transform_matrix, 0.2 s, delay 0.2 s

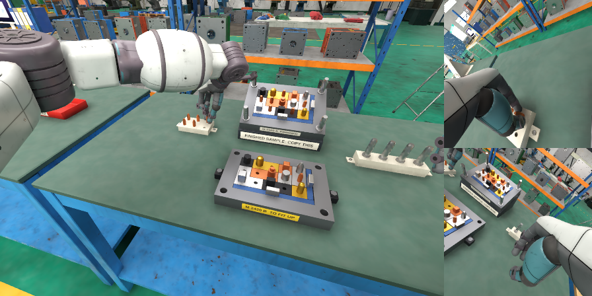R 624 -301 172, 0 0 -100, 98 18 0, 23, tips 21 37 153, 33 79 155, 9 80 155. L 908 275 42, -16 12 -98, -64 -77 1, 0, tips 21 -43 153, 24 -71 154, 9 -54 90. Base. Camera 260 25 425, 76 23 -61, 29 -96 0
right matrix: -0.177 0.984 0.001 0.624 0.984 0.177 -0.001 -0.301 -0.001 0.001 -1.000 0.172; gripper: 0.023; thumb: 0.021 0.037 0.153; index: 0.033 0.079 0.155; middle: 0.009 0.080 0.155
left matrix: 0.756 -0.636 -0.156 0.908 -0.625 -0.772 0.117 0.275 -0.195 0.009 -0.981 0.042; gripper: 0.000; thumb: 0.021 -0.043 0.153; index: 0.024 -0.071 0.154; middle: 0.009 -0.054 0.090
base: 0.000 0.000 0.000

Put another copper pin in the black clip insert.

right thumb: 0.021 0.036 0.153; middle: 0.009 0.080 0.154
left matrix: 0.756 -0.636 -0.156 0.904 -0.625 -0.772 0.117 0.271 -0.195 0.009 -0.981 0.072; thumb: 0.023 -0.049 0.151; index: 0.025 -0.067 0.153; middle: 0.009 -0.054 0.085
